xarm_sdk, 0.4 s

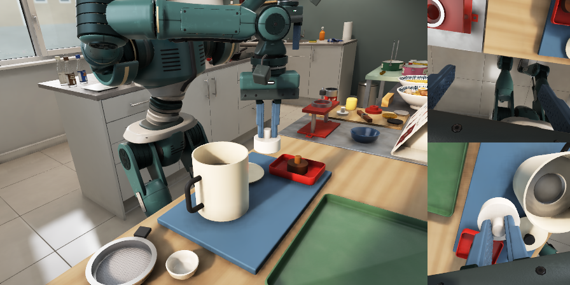R 533 -138 202, 0 -1 -100, -77 -63 1, 17. L 341 240 327, 0 0 -100, 0 -100 0, 110. Base. Camera 857 -612 424, -66 64 -39, 71 70 -6
right.set_servo_cartesian([532.6, -137.6, 202.0, 179.5, -0.1, -50.6])
right.set_gripper_position(128)
left.set_servo_cartesian([341.2, 239.5, 326.7, 180.0, 0.0, 0.1])
left.set_gripper_position(850)
base.move(0.0, 0.0, 0.0)

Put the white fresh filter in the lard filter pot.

right.set_servo_cartesian([468.1, -192.9, 224.1, 179.6, 0.0, -60.5])
right.set_gripper_position(68)
left.set_servo_cartesian([341.2, 239.2, 326.8, 180.0, 0.0, 0.1])
base.move(-0.1, -0.1, 0.0)
